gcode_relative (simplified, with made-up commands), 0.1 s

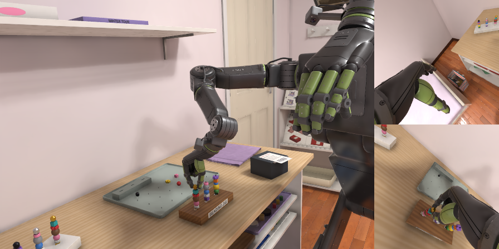R 470 -236 114, 1 0 -100, 35 -94 0, 1, tips 11 35 125, 19 57 126, 7 45 72, -10 41 64, -21 41 57. L 509 228 403, 0 0 -100, -100 0 0, 96, tips 15 12 123, 21 -106 124, 4 -106 125, -13 -107 122, -28 -104 102. Base. Camera 933 502 511, -51 -83 -22, -84 53 -7

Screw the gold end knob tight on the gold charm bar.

T1 G91 G1 X0.0 Y0.0 Z0.0 A0.0 B0.0 C0.0 S0.0
T1 M100 (index) -1.0 0.1 0.7
